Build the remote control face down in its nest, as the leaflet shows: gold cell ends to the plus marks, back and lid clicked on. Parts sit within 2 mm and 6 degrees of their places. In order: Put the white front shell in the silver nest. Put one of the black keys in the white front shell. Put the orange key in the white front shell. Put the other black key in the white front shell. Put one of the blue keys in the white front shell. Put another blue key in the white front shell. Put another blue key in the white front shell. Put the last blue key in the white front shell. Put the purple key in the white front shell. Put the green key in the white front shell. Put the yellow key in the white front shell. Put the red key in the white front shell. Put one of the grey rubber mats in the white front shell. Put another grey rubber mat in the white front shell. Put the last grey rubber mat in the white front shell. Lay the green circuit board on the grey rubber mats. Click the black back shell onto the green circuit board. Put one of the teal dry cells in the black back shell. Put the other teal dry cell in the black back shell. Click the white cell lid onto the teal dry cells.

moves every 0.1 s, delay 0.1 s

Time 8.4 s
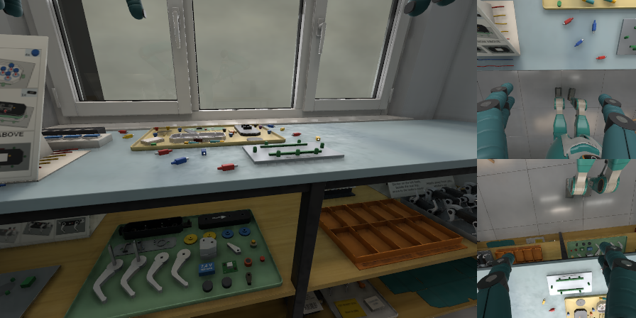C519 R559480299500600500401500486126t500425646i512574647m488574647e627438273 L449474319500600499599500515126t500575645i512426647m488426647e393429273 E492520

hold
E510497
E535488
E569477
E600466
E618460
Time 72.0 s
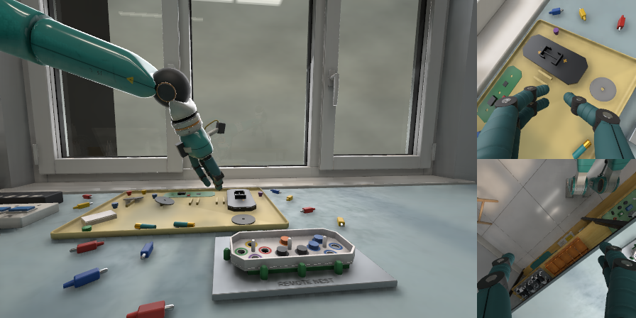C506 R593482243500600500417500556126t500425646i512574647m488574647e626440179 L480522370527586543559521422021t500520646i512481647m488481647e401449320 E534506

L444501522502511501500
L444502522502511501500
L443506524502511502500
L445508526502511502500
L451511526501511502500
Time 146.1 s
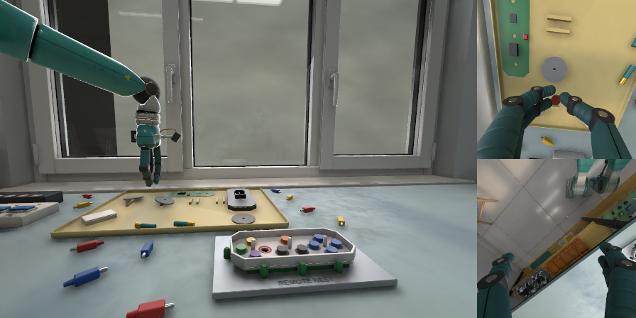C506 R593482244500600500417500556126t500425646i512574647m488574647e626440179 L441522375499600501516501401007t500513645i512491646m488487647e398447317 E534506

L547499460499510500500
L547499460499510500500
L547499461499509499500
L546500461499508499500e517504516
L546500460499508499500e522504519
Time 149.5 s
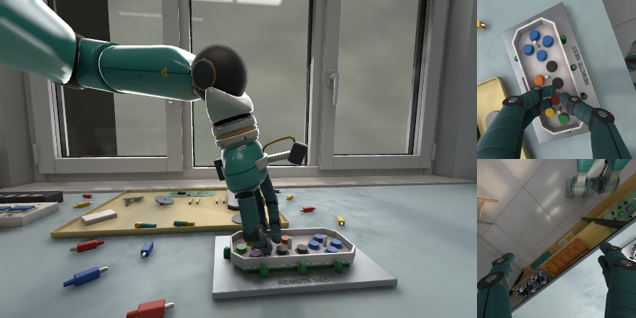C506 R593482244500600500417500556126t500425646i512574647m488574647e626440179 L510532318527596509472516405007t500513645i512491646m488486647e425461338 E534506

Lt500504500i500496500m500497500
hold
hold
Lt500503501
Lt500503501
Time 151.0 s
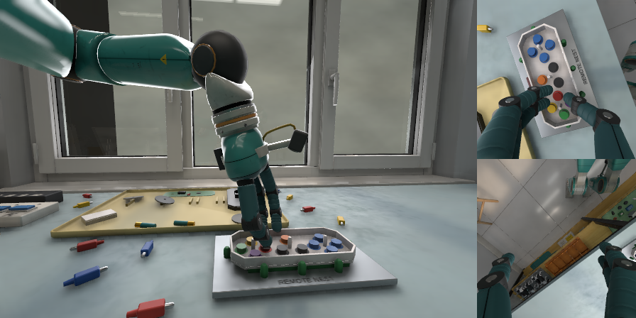C506 R593482243500600500417500556126t500425646i512574647m488574647e626440179 L510526318527596509472516405017t500519645i512486646m488483647e425457337 E534506

L500485500
L500492501
hold
hold
L500500500
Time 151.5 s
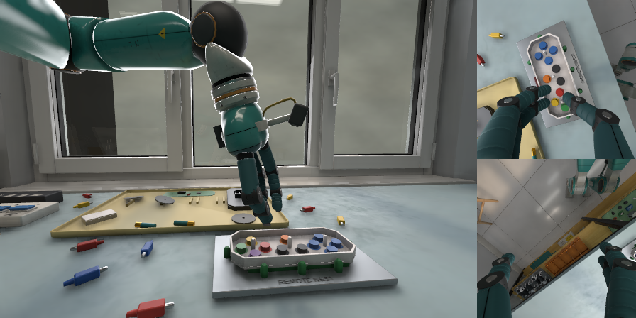C506 R593482244500600500417500556126t500425646i512574647m488574647e626440179 L510520318527596508472516405018t500518645i512484647m488483647e424454336 E534506

Li500499500
Lt500508503i500491503m500492502
Lt500523505i500473505m500474504
Lt500545503i500457503m500460503
Lt500545499i500456498m500453498
Lt500535495i500466495m500465495
Lt500518495
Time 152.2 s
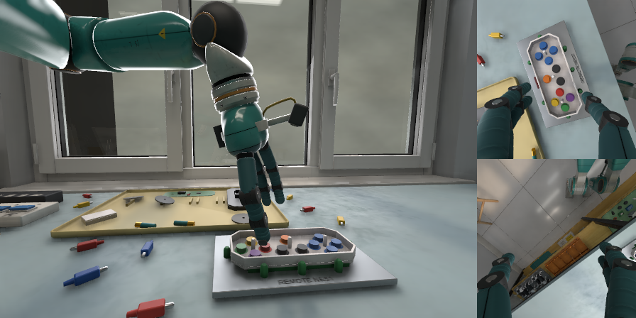C506 R593482244500600500417500556126t500425646i512574647m488574647e626440179 L510520318527596508472516405096t500558650i512445651m488445651e424454336 E534506

Lt500508497
hold
L500500502500501501500t500496500i500503500m500503500
L499498510500505502500t500488500i500512500m500512500
L497496521499510504500t500488500
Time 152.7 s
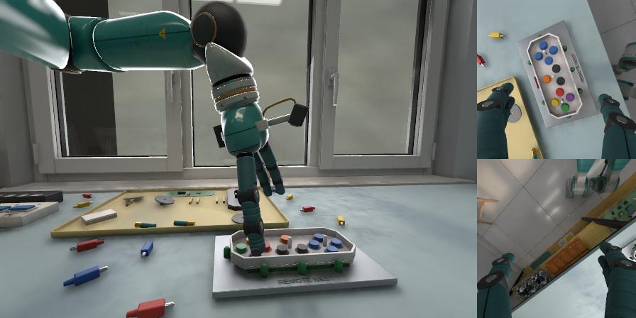C506 R593482244500600500417500556126t500425646i512574647m488574647e626440179 L510520319526596508472516405126t500574646i512427647m488427647e424454336 E534506

L494496533499516507500t500490499i500509499m500510499
L492499542499520510500t500493499i500509499m500510499
L491509548500523511500t500494500i500510500m500511500
L491519550501524512500t500495500i500511500m500512500
L491526546502522511500t500494500i500511500m500513498e515508507
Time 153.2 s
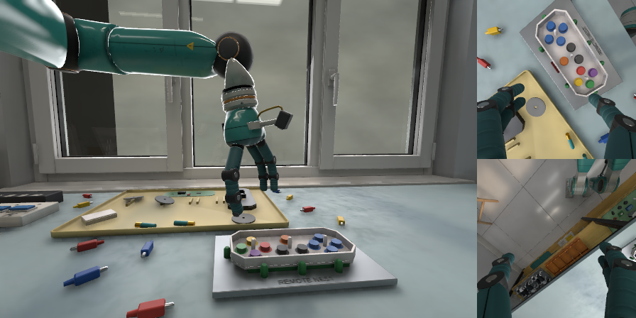C506 R593482244500600500417500556126t500425646i512574647m488574647e626440179 L506520336514599499443508418096t500558646i512445647m488445646e424455336 E534506

L493528538503518508500t500493500i500511496m500512494
L496525526503513505500t500492500i500511491m500513487
L497520514502508504500t500491499i500512486m500505493
L499511506t500491495i500504493m500504493
Lt500491492i500503494m500502496
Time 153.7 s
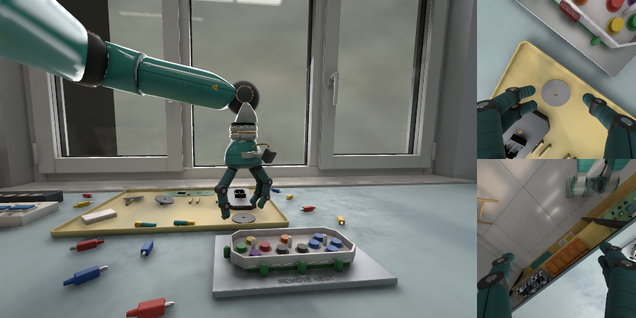C506 R593481244500600500417500556126t500425646i512574647m488574647e626440179 L502532354500600499421500438067t500548645i512463638m488465636e430460339 E534506

L500500500t500492490
hold
Lt500497494
Lt500498499i500501500
Lt500499502i500503499m500502499
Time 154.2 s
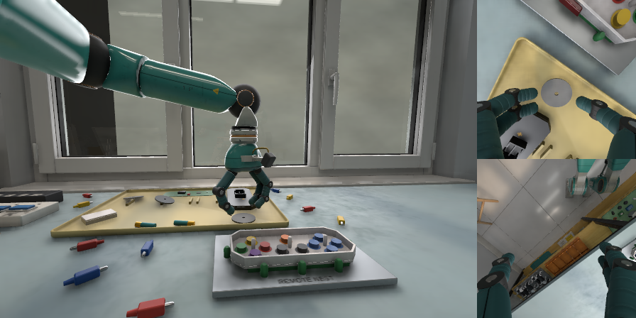C506 R593481244500600500417500556126t500425646i512574647m488574647e626440179 L502533354500600500421500439052t500536633i512466633m488467633e431460340 E534506

Lt500499500i500501500m500499500
Lt500499498i500499500m500499500
Lt500499497
Lt500500498
hold
L500504500500502500500
L498511500500507500500
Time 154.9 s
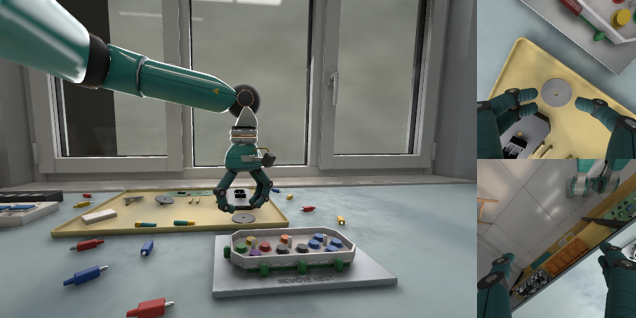C506 R593481244500600500417500556126t500425646i512574647m488574647e626440179 L502534354500600500420500440051t500535632i512467632m488466632e431460340 E534506

L498515500500508499500
L499513500500505499500
L499508500500502500500t500499500i500501500m500501500
L500504500t500497499i500503499m500503499
L500503500t500499500i500501500m500501500
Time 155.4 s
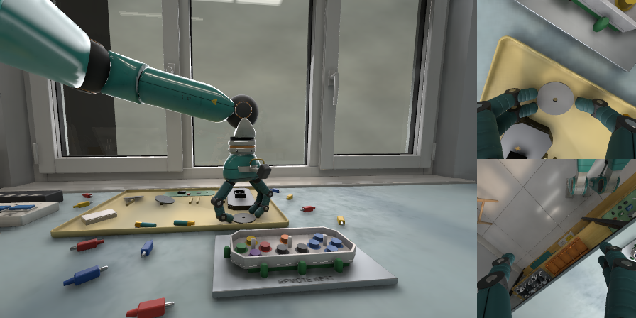C506 R593481243500600500417500556126t500425646i512574647m488574647e626440179 L502539354500600500416500446050t500534631i512467632m488467632e430462340 E534506

L500504500t500497500i500502500m500502500
Lt500496499i500502499m500502499
hold
hold
Lt500495499i500505499m500505499
hold
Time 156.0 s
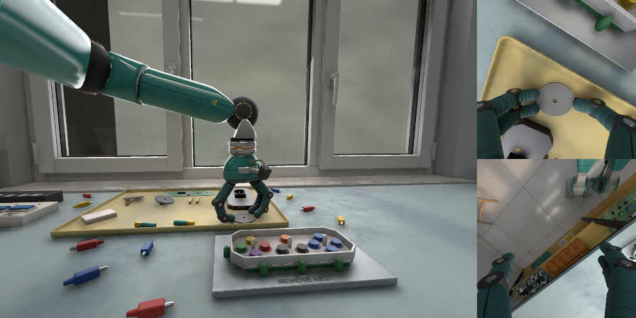C506 R593481243500600500417500556126t500425646i512574647m488574647e626440179 L502539354500600500416501446044t500530630i512470631m488469631e431462340 E534506

hold
L499499500
L499496500
L500494500
L500492500
L500491500
L500490500
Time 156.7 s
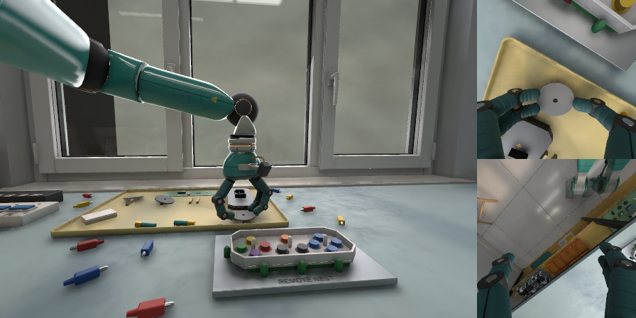C506 R593481244500600500417500556126t500425646i512574647m488574647e626440179 L501537354500600500416500446044t500531630i512470631m488470631e430462340 E534506

L500488500
L500487500
L500491500
hold
hold
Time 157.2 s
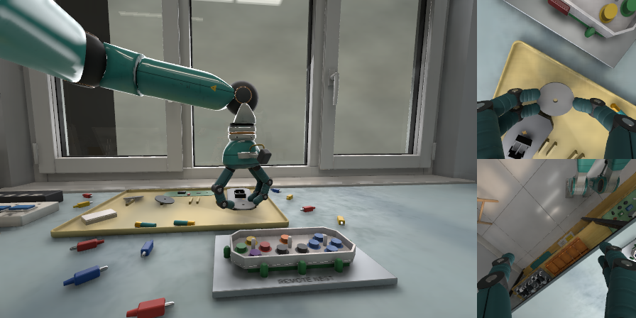C506 R593481244500600500417500556126t500425646i512574647m488574647e626440179 L501531354500600500416500446044t500531630i512470631m488470631e429460339 E534506

hold
L501496490500496500500
L502492478500490500500
L503488466500483500500
L503487457499477500500e502492499
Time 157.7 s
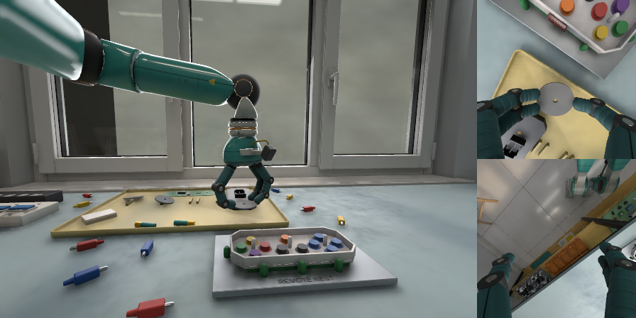C506 R593481244500600500417500556126t500425646i512574647m488574647e626440179 L502529348500600500422500438044t500531630i512470631m488470631e429459339 E534506

L504490453499472500500e504491500
L504494453499469500500
L503501455499470501500
L503506461498474501500
L502511473498482500500
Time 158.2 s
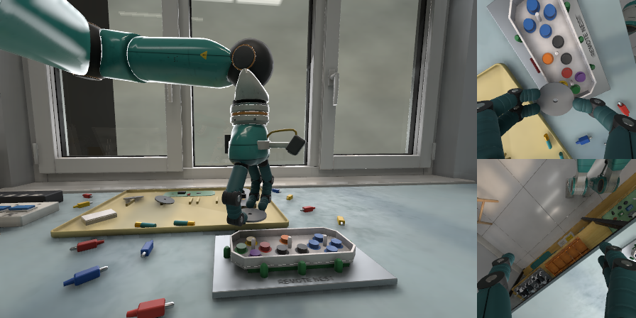C506 R593482244500600500417500556126t500425646i512574647m488574647e626440179 L504526324499600501462500407044t500531630i512470631m488470631e432456339 E534506

L501512485499489500500
L500508494
hold
hold
L500500500
hold
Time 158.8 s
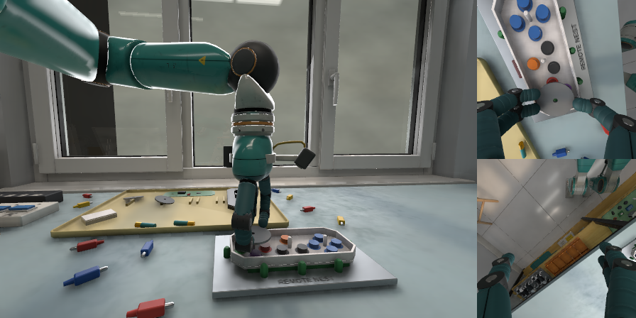C506 R593481244500600500417500556126t500425646i512574647m488574647e626440179 L505530318499600499475499403044t500531630i512470631m488470631e435459341 E534506

L500502500
L500503500
L500504500
L500504500
L500504500
L500504500t500496498i500502499m500503499
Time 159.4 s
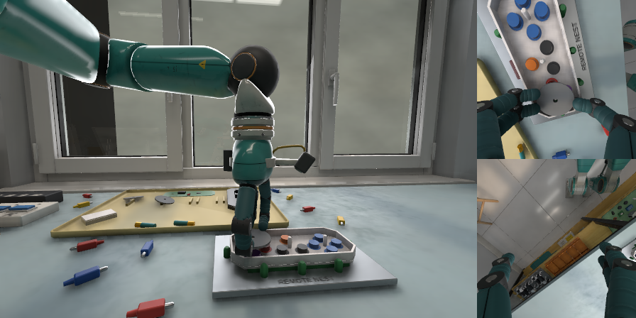C506 R593481244500600500417500556126t500425646i512574647m488574647e626440179 L505532318499600499475499403044t500531630i512470631m488470631e435460341 E534506

Lt500499500i500501500m500501500
Lt500501500i500499500m500499500
Lt500502500i500498500m500498500
Lt500504501i500496502m500496502
Lt500504502m500497502
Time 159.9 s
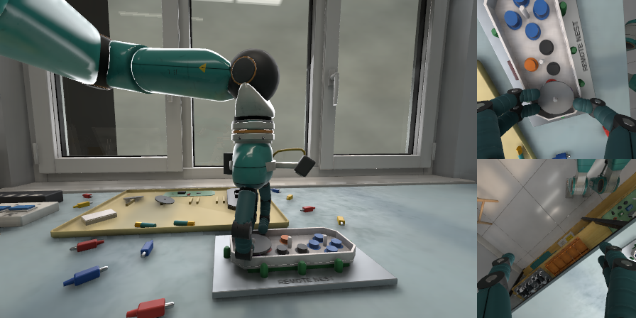C506 R593481244500600500417500556126t500425646i512574647m488574647e626440179 L505533318499600499475499403046t500532630i512469631m488469631e435460341 E534506

hold
Lt500501501m500498501
Lm500498501
hold
Lm500497501
L500500501
L498493503500499500500t500501500
L494485508501498501500m500497501
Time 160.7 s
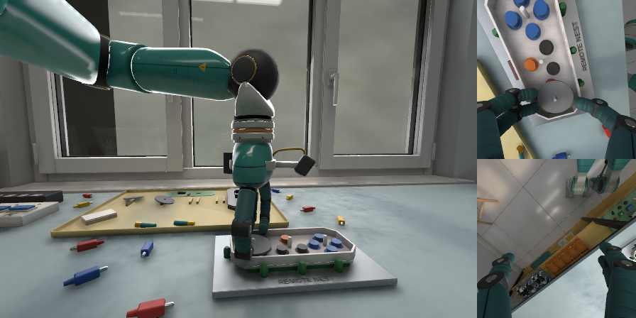C506 R593482244500600500417500556126t500425646i512574647m488574647e626440179 L505532318499600499475499403051t500535632i512467633m488466633e435459341 E534506

L485482518501496503500m500499500
L475484529502493505500m500501500
L468488537502492506500t500499500e471488489
L465493541502492506500e470488487
L462497544502491506500
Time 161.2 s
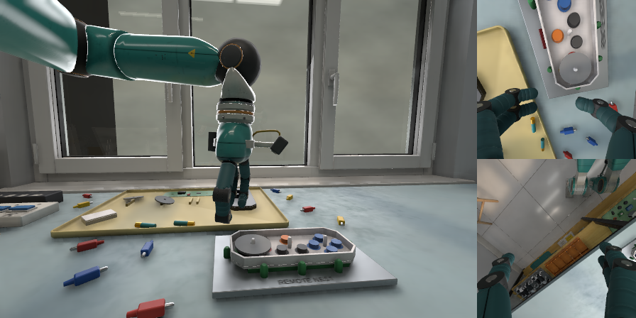C506 R593482244500600500417500556126t500425646i512574647m488574647e626439179 L495525329493600501484500401052t500535632i512467633m488465633e425455337 E534506

L462499544502491507500
L463499544502491507500
L462502544502491507500
L462501544502492507500
L462501544501492507500
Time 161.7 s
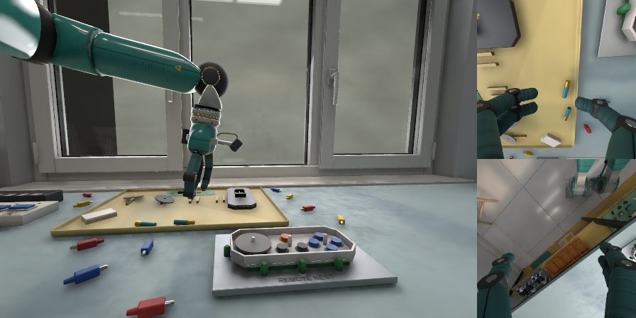C506 R593481244500600500417500556126t500425646i512574647m488574647e626440179 L474523353482598501501502400051t500534632i512467633m488466633e414452331 E534506

L463503543501492507500e498499499
L463507542501491507500
L467511539501492506500
L472515532501493506500
L481515523501495504500
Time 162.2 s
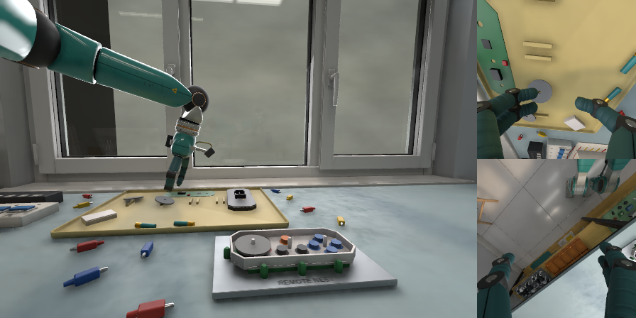C506 R593482244500600500417500556126t500425646i512574647m488574647e626440179 L452528376469595497518503402051t500534632i512467633m488466633e414455332 E534506

L489514513501497502500
L495509505
L499504501
hold
hold
